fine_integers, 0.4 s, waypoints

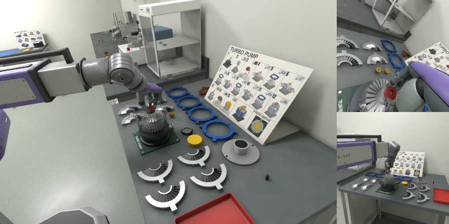R 639 -192 151, -1 0 -100, 88 47 -1, 19, tips 14 30 121, 25 64 123, 6 65 121, -8 31 75, -17 32 67. Base. Camera 401 -760 516, 41 73 -54, 83 -54 -11
63948,-19228,15115,-16164,-26843,112,1870,1419,3048,12100,2486,6372,12300,616,6464,12140,-847,3063,7546,-1746,3161,6707,0,0,0

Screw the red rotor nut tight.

64032,-19146,15144,-26308,-17049,96,370,1859,5481,11067,2150,4789,11850,562,5411,11761,-835,2909,6967,-1581,2995,6074,-1,23,0
